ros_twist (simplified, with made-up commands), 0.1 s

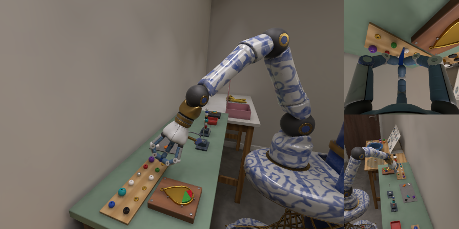R 552 256 72, 42 22 -88, -1 97 23, 12, tips 0 -15 133, 11 7 133, -11 7 132. Base. Camera 397 710 405, 24 -92 -32, -97 -25 1

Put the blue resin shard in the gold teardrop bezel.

twist: {linear: {x: -0.146, y: 0.189, z: -0.010}, angular: {x: -0.71, y: 0.11, z: 1.68}}
gripper: {position: 0.000}
thumb: {thumb_x: 0.000, thumb_y: 0.000, thumb_z: 0.000}
index: {index_x: 0.000, index_y: 0.000, index_z: 0.000}
middle: {middle_x: 0.000, middle_y: 0.000, middle_z: 0.000}
cmd_vel: {linear: {x: 0.000, y: 0.000}, angular: {z: 0.00}}
